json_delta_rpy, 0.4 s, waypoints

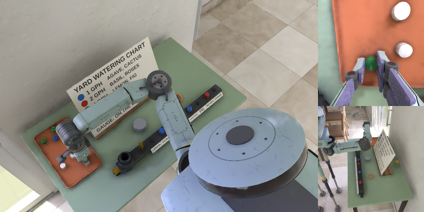R 610 243 26, 0 0 -100, 100 0 0, 20. Base. Camera 71 308 1160, 40 -35 -85, -66 -75 0

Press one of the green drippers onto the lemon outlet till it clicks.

{"arm": {"position": {"x": -3.3, "y": -9.7, "z": 22.4}, "grip": 0.00}, "base": {"forward": 0.1, "left": -0.3, "turn_left": 0.0}}
